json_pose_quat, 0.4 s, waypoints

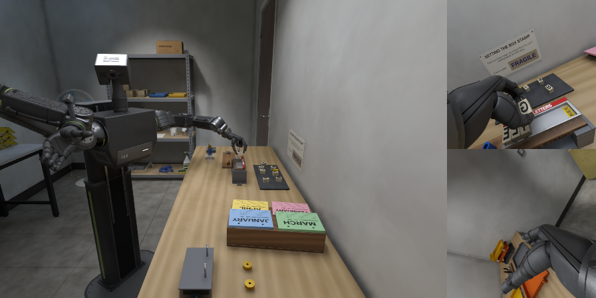R 436 -428 408, 99 -15 2, -13 -92 -38, 81, tips 13 -10 103, 18 89 104, 3 90 105, -11 90 102, -24 88 86. L 419 460 148, 32 -16 -93, -79 -58 -17, 26, tips 12 -19 104, 20 -58 105, 6 -58 105, -8 -36 47, -18 -35 43. Base. Camera 1015 -708 566, -49 82 -29, 86 52 0
{"right": {"position": [0.436, -0.428, 0.408], "rotation": [0.084, -0.676, 0.186, -0.708], "gripper": 0.081, "thumb": [0.013, -0.010, 0.103], "index": [0.018, 0.089, 0.104], "middle": [0.003, 0.090, 0.105], "ring": [-0.011, 0.090, 0.102], "little": [-0.024, 0.088, 0.086]}, "left": {"position": [0.419, 0.460, 0.148], "rotation": [0.003, -0.870, 0.457, -0.185], "gripper": 0.026, "thumb": [0.012, -0.019, 0.104], "index": [0.020, -0.058, 0.105], "middle": [0.006, -0.058, 0.105], "ring": [-0.008, -0.036, 0.047], "little": [-0.018, -0.035, 0.043]}, "base": [0.000, 0.000, 0.000]}

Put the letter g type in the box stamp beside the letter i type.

{"left": {"position": [0.414, 0.449, 0.122], "rotation": [0.000, -0.851, 0.492, -0.185], "gripper": 0.011, "thumb": [0.013, -0.026, 0.103], "index": [0.019, -0.053, 0.104], "middle": [0.005, -0.055, 0.104], "little": [-0.018, -0.034, 0.043]}}
